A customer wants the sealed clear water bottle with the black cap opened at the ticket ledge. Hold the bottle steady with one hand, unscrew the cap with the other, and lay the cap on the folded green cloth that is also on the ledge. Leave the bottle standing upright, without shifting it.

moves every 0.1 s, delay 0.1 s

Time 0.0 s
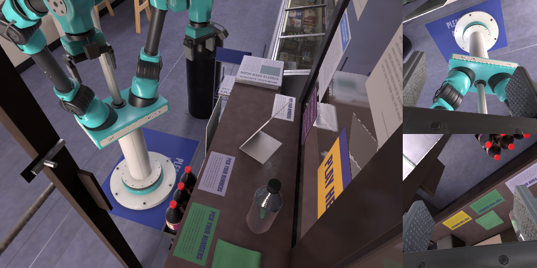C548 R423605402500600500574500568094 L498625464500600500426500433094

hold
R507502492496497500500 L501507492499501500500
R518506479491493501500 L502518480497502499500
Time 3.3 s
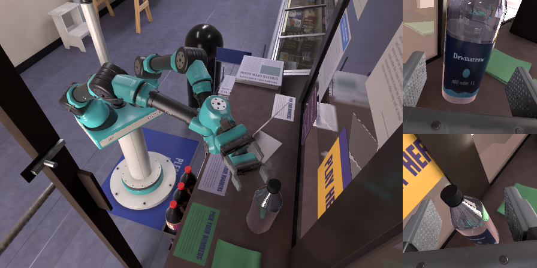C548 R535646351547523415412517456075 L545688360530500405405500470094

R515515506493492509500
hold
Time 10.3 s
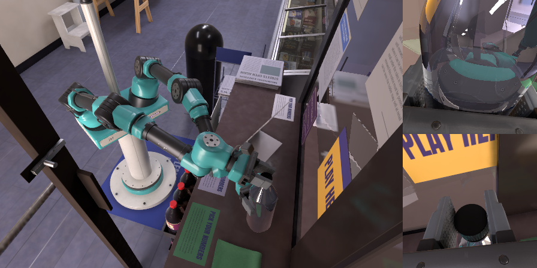C548 R550653345592519466465497406034 L551688338535492407407506465079

R500501501499490501500
hold
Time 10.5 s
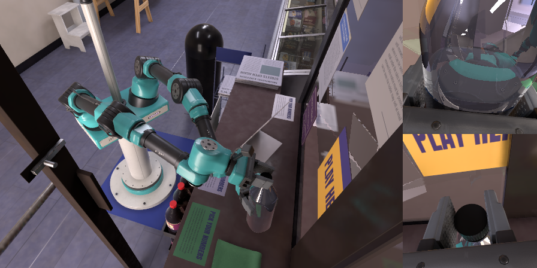C548 R550653345595520475475496403039 L550688338535492407407506465079

hold
R499499500500501500500
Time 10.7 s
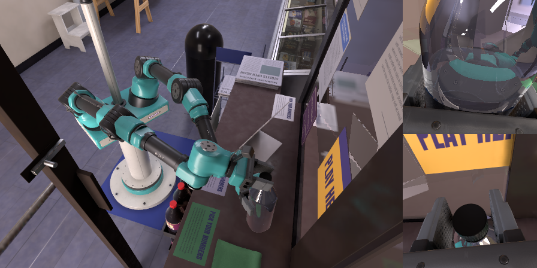C548 R550653345595520477477496403044 L550688338535491407407506465079

R500499499501507499500
R500499499501514499500
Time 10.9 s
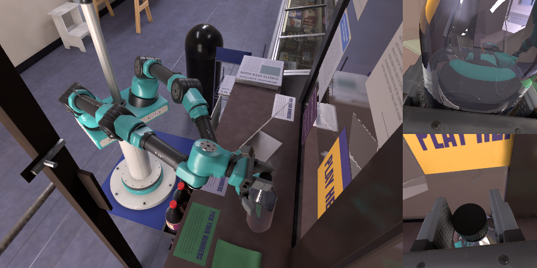C548 R550653345595520475475496403044 L550688338535491407407506465079

R500501499501518500500
R499501498502522499500
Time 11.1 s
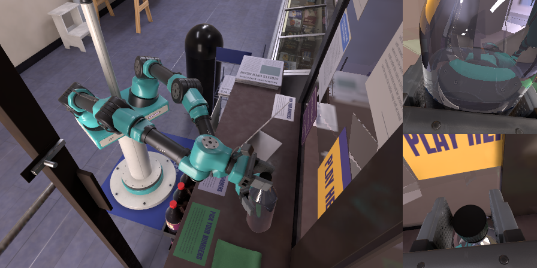C548 R550653345591519464464497407044 L550688338535491407407506465079

R498500497502527498500
R498499498502530498500
